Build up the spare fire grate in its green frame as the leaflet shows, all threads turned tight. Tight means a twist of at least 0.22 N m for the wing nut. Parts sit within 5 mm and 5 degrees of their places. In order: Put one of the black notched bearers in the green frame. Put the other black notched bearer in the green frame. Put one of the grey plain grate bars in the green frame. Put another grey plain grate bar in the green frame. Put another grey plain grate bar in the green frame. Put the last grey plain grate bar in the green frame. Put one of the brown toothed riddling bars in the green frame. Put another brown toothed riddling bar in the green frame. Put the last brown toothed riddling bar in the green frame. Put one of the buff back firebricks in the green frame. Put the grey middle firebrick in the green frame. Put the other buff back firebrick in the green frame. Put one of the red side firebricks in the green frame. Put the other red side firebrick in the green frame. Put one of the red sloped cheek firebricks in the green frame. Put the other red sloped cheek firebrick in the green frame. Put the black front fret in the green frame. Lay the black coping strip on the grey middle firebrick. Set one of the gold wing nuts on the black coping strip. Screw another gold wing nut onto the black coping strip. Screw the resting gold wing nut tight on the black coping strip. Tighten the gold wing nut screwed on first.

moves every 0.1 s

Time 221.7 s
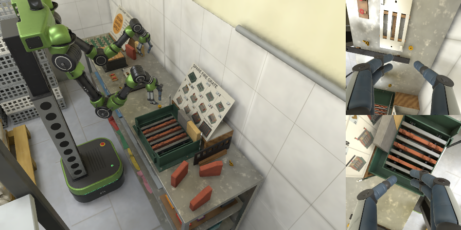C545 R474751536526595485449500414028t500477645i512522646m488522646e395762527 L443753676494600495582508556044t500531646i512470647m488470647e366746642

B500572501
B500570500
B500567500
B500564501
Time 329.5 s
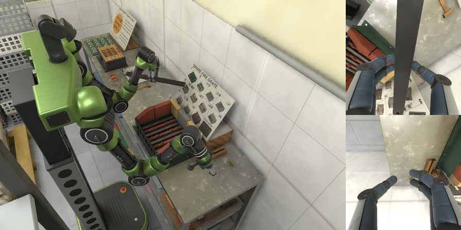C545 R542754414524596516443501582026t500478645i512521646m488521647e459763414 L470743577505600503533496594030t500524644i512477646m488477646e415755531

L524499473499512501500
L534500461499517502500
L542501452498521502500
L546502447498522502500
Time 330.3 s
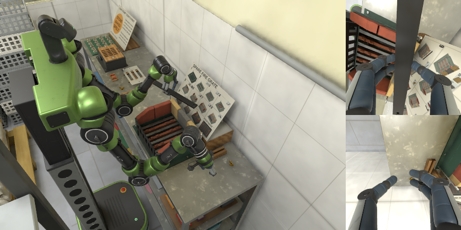C545 R542754414524596516443500582026t500478645i512521646m488521647e459763414 L497747547499600498570502572030t500524644i512477646m488477646e426752521

L545514448499520501500
L543518450499519501500
L537522457499515501500
L529525467499512501500
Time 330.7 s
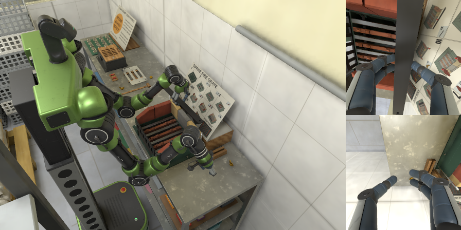C545 R542754414524596516443500582026t500478645i512521646m488521647e459763414 L513754530496600498584505554030t500524644i512477646m488477646e431749514

L517524480
L508521490
L502514497500501499500
L499508500
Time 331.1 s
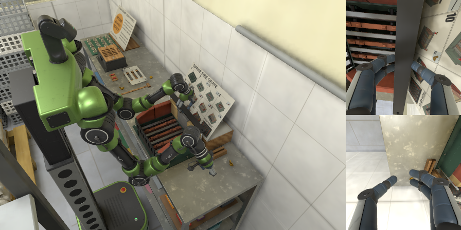C545 R542754414524596516443500582026t500478645i512521646m488521647e459763414 L518762525495600497587506549030t500524644i512477646m488477646e431749512

L498503500
hold
hold
L499496501
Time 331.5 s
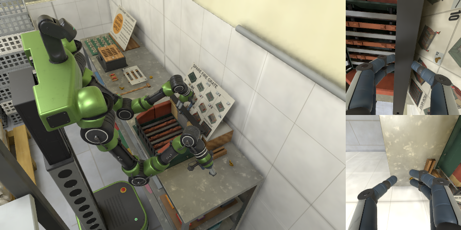C545 R542754414524596516443500582026t500478645i512521646m488521647e459763414 L518764525495600498587506549030t500524644i512477646m488477646e430750512

hold
hold
hold
L498496501
L498496501501500499500
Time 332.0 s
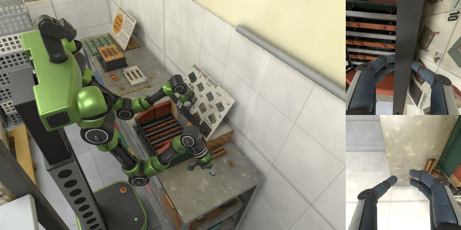C545 R542754414524596516443500582026t500478645i512521646m488521647e459763414 L518764525495600498587506549030t500524644i512477646m488477646e430750512

hold
L498497501
hold
hold
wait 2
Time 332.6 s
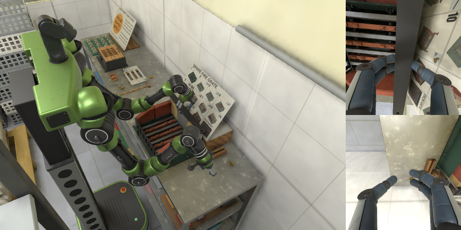C545 R542754414524596516443500582026t500478645i512521646m488521647e459763414 L518764525496600498587505549030t500524644i512477646m488477646e430750512

L498496501
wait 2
L498497500
L498499499
L498503499
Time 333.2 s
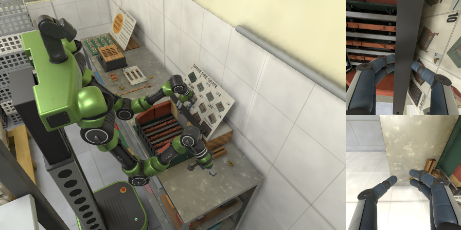C545 R542754414524596516443500582026t500478645i512521646m488521647e459763414 L518764525496600498587505549030t500524644i512477646m488477646e430750512

L498507499
L498512500
L498515500
L498513500
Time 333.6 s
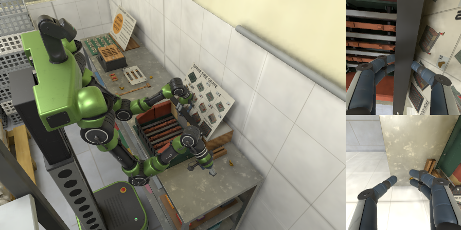C545 R542754414524596516443500582026t500478645i512521646m488521647e459763414 L518769525496600498587505549030t500524644i512477646m488477646e428752512

L498508500
L498502500
hold
hold
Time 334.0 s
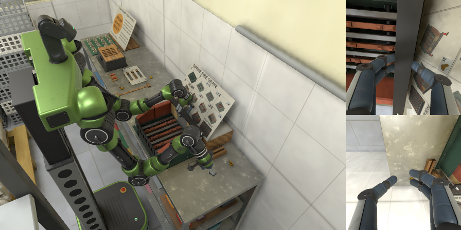C545 R542754414524596516443500582026t500478645i512521646m488521647e459763414 L518771525496600499587504549030t500524644i512477646m488477646e427752511

R504501506500496500500t500498500i500502500m500502500 L498501500t500489497i500509498m500509498
R511503512499491501500 Lt500499500i500500501m500500501
R524506525498482504500 Lt500502500i500498500m500498500
R535510535496475506500 Lt500503500i500497500m500497500
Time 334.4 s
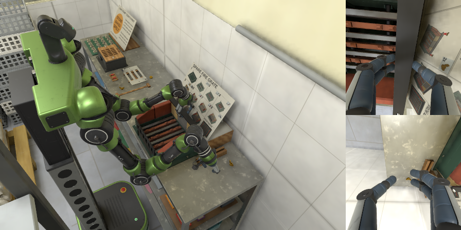C545 R547755419519597518433500574029t500476645i512522646m488523647e461762415 L517771525496600499587504549034t500527645i512475647m488475647e427752511

R544515544495469506500 L499501501500499500500t500503499i500496499m500496499
R547519548494466506500 Lt500502500i500497500m500497500
R548523550494466505500 Li500497500
R547525550493467505500 L498497500t500501501m500498500
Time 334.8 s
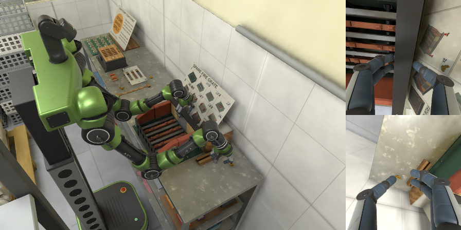C545 R561761433506599516412498548030t500476645i512523646m488523647e473756420 L518771525496600499587504549039t500529645i512472646m488472646e427752511

R545528548493469504500 L497490500t500501501
R542530544493472502500 L496480501t500502500i500498500m500498500
R536531539494476501500 L489467510499496499500t500502500
R531532534495479501500 L479459520498491498500t500501500i500499500
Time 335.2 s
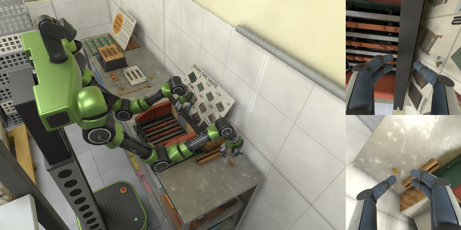C545 R577773450496600507401496512030t500476645i512523646m488523647e483749426 L516764527497600498586504551043t500531645i512470646m488471646e428752512

R525532528496483500500 L464461535497484497500
R521532524497485500500 L453469545497480497500
R516531520497488499500 L446478552496476497500
R513531516498491499500 L443483554496474496500
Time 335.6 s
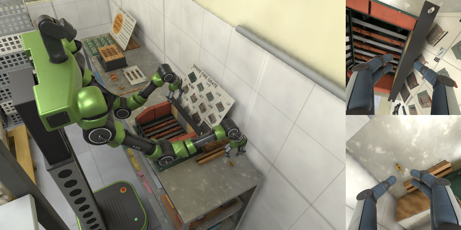C545 R585784458495600501400495495030t500476645i512523646m488523647e488744430 L501754541502600494571503570043t500531645i512470646m488470646e424754517

R509532511498493499500 L443487555497472496500
R507532507 L442489554497471495500
R503528504499497499500 L443491554498471495500
R501524502 L442493555498470495500
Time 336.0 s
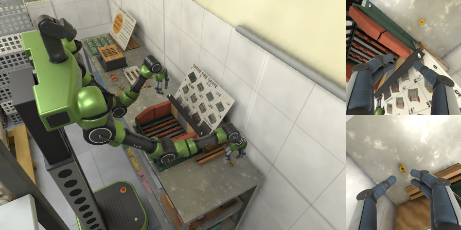C545 R587795461495600500401495490030t500476645i512523646m488523647e490742432 L482750559511599492544502590043t500531645i512470646m488470646e415757524

R499517501 L442495555499469495500
R499511500 L442495555499469495500
R499505500 L442497554500468495500
L442498554501468495500
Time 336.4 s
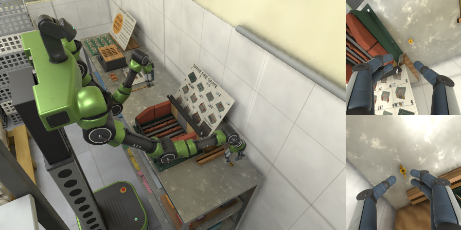C545 R587799461495600500401495490030t500476645i512523646m488523647e490742432 L463748578520598497509501600043t500531645i512470646m488470646e406760529

L442500554501467495500
R499499499 L444501553502468495500
L449503548502471495500
L457505540502476496500
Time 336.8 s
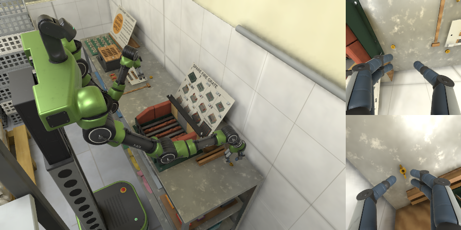C545 R587799461495600500401495490030t500476645i512523646m488523647e490742432 L444749596526596507473501596043t500531645i512470646m488470646e399761533

L468506529502482498500
L480507518502489499500
L490505509501494500500
hold
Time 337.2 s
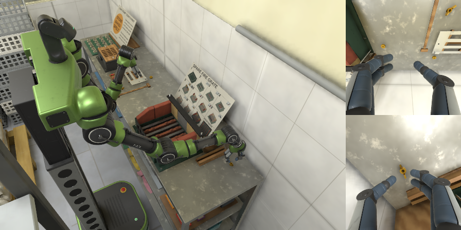C545 R587799461495600500401495490030t500476645i512523646m488523647e490742432 L438751602527596511460500592043t500531645i512470646m488470646e395762534

L498500500
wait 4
L500500499
hold
hold
hold
R499503499 L499499499
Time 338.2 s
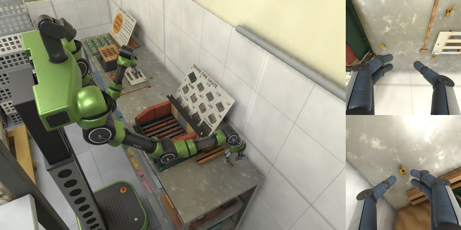C545 R587799461495600500401495490030t500476645i512523646m488523647e490742432 L438751602526596512460500592043t500531645i512470646m488470646e395762534

R499508499501499500500
R500514499
R500519499
R500520499
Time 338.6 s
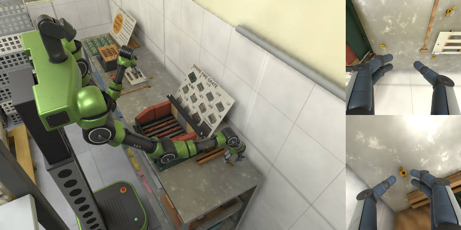C545 R587803461495600500401495489030t500476645i512523646m488523647e490742432 L438751602526596512460500592043t500531645i512470646m488470646e395762534

R499520499t500503500i500497500m500497500
R499515499t500503499i500498500m500497499
R499510499t500503500i500498500m500497500
Rt500504499i500498499m500497499
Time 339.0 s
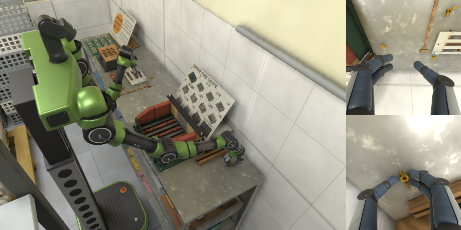C545 R588809461495600500401495489025t500479645i512521646m488520646e491741432 L438751602526596512460500592043t500531645i512470646m488470646e395762534

Rt500507498i500495498m500494498
Rt500510497i500492498m500492498
Rt500506498i500495499m500495499
Rt500507498i500494499m500494499
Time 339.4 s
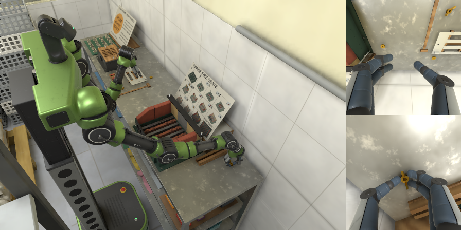C545 R588810461495600500401496489011t500487643i512515644m488515645e491741432 L438751602526596512460500592043t500531645i512470646m488470646e395762534

R498500500t500506498i500494499m500493498
Rt500507498m500492498
Rt500507498i500494499
Rt500506498i500496499m500494498
Rt500507497i500495498m500493497
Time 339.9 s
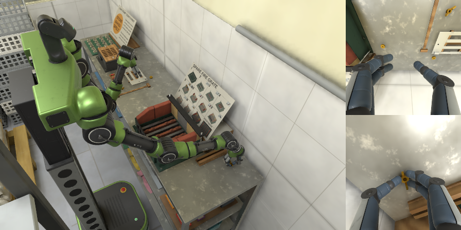C545 R588810461495600500401495489008t500488643i512513645m488513645e491741432 L438751602526596512460500592043t500531645i512470646m488470646e395762534

hold
R499498499t500508497i500494498m500492497
R499491499
R498479499t500506499i500496499m500493498
R497459497500501500500t500504500i500498500m500495499
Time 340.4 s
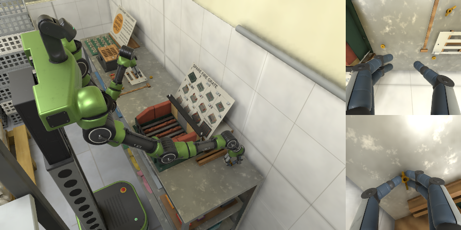C545 R587808461495600500401495489008t500488643i512512645m488513645e491742432 L438751602526596512460500592043t500531645i512470646m488470646e395762534

R492442492501504500500t500504499 L499499499
R485432485502509500500t500505498i500497499m500494498
R478429478504513500500t500506497i500495498m500493497
R470433470505518500500t500508497i500494498m500492497
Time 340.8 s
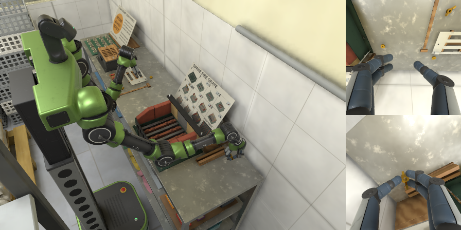C545 R584787457496600503400496497008t500488643i512513645m488514646e487746429 L438751602526596512460500592043t500531645i512470646m488470646e395762534

R465437463506522499500m500491497
R458444457507526499500t500509497i500493498m500490497
R454450454507529498500i500493497
R451456451508531497500
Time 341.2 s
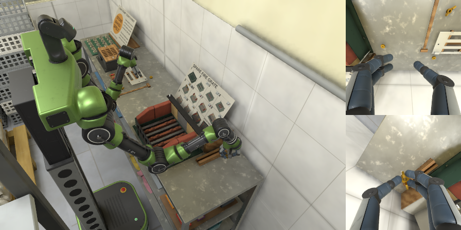C545 R571767444501599512403498525007t500488644i512512645m488513646e479752423 L438751602526596512460500592043t500531645i512470646m488470646e395762534

R449461449508533496500t500509496i500493497m500490496
R447467447508535496500
R447473447507536495500
R452481453505534495500
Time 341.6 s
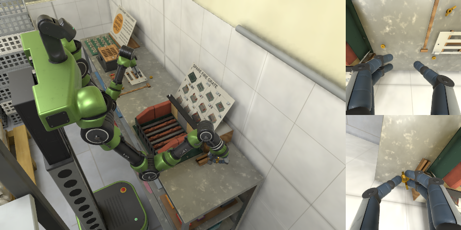C545 R554755426513597519420499560007t500488643i512512645m488513646e469758417 L438751602526596512460500592043t500531645i512470646m488470646e395762534

R459489460504529495500
R470497471502521497500
R480502481501514498500
R490503490
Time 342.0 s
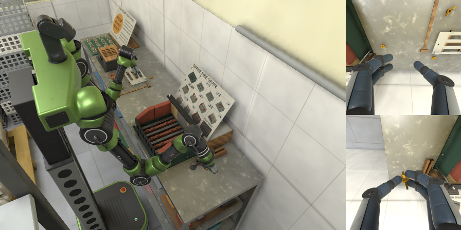C545 R543753415523596518440500580007t500488643i512512645m488513646e461762414 L438751602526596512460500592043t500531645i512470646m488470646e395762534

R496502496500503500500t500505498i500497499m500493497
hold
R499500499
Ri500496499
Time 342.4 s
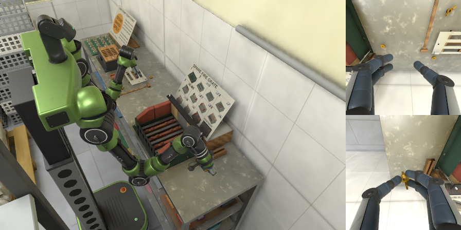C545 R542753414524596517442500582008t500488644i512512645m488513646e459763414 L438751602526596512460500592043t500531645i512470646m488470646e395762534

hold
hold
B497502500
B487508500
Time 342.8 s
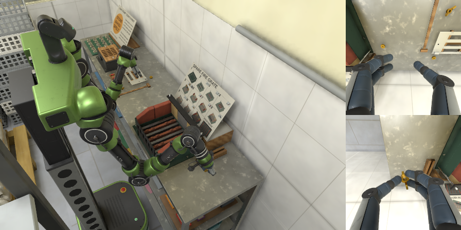C545 R542754414524596517442500582008t500488644i512512646m488513646e459763414 L438751602526596512460500592043t500531645i512470646m488470646e395762534

B472515500
B460522501
B453526501
B453527501
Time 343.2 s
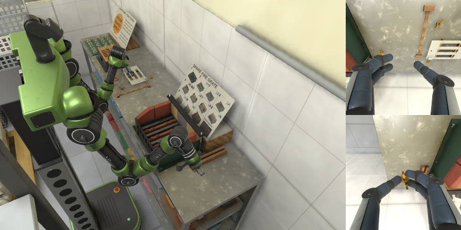C545 R525753414524596517442500582008t500488644i512512646m488513646e442763414 L421751602526596512460500592043t500531645i512470646m488470646e378762534

B458523501
B470517501
B486508500
hold
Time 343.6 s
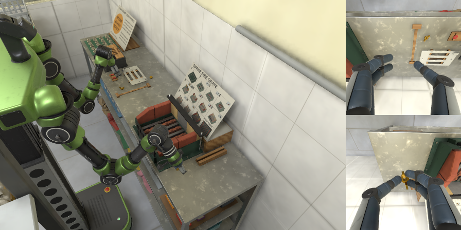C545 R508752415524596517442500581008t500488644i512512646m488513646e428763414 L404751602527596512460500592043t500531645i512470646m488470646e363762534

hold
hold
hold
hold
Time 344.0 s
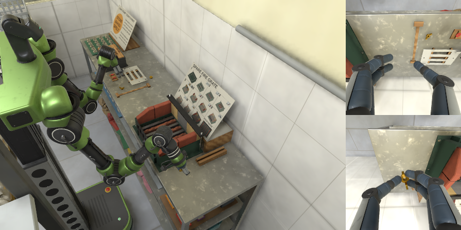C545 R512754415523596517442499581008t500488644i512512646m488513646e428763414 L408752602526596512460500592043t500531645i512470646m488470646e364762534

hold
hold
hold
hold
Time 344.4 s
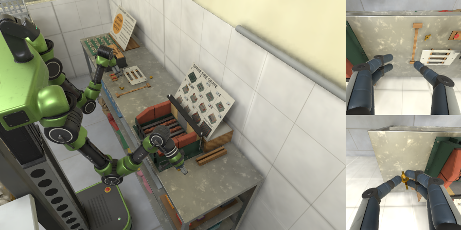C545 R510753415524596517442500581008t500488644i512512646m488513646e428763414 L406751602526596512460500592043t500531645i512470646m488470646e363762534

hold
hold
hold
L497503507499504502500t500495500i500505500m500504500
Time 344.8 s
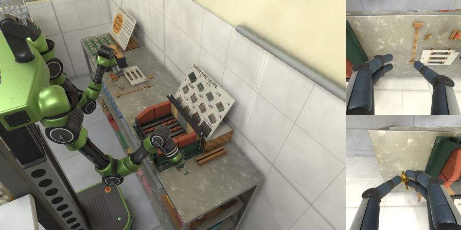C545 R511753415524596517442500581008t500488644i512512646m488513646e428763414 L406751602526596512460500592043t500531645i512470646m488470646e363762534

L496508517498508504500
L493516532496514507500m500504500
L490524542495519509500t500496500i500504500m500504500
L488529545496521510500t500496499
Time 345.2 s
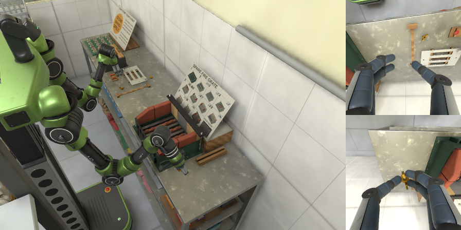C545 R511754415523596517442500581008t500488644i512512646m488513646e428763414 L404756611521598504473501596034t500526645i512475646m488475646e363760539

L489532543497521510500t500498500
L490533537498518509500t500496499i500503499m500502499
L492534531499516507500t500492498i500506498m500506499
L493534526499513506500t500501501i500500501m500500501
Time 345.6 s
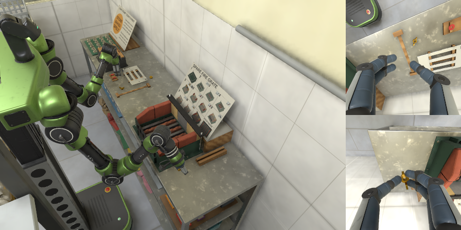C545 R510753415524596517442500581008t500488644i512512646m488513646e428763414 L401767624510599497495504600026t500521644i512479646m488478646e363758545

L494534522500512505500i500498501m500499501
L495533519500510505500
L496534515500508504500
L496534512500506503500t500501500
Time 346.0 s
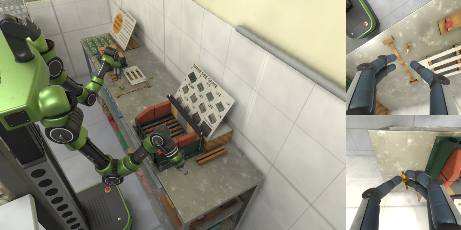C545 R511753415523596517442500581008t500488644i512512646m488513646e428763414 L399779632503600494508505600029t500524646i512477647m488477647e362758546

L497534509501505502500
L497533506501504502500
L498532504501503501500
L498529502
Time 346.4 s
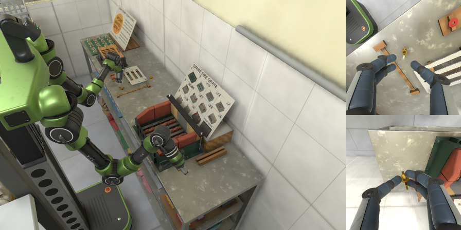C545 R511753415523596517442500581008t500488644i512512646m488513646e428763414 L398790634500600495513505599030t500524646i512477647m488477647e361759545

L499525501
L499518500
L500512500
L500506499
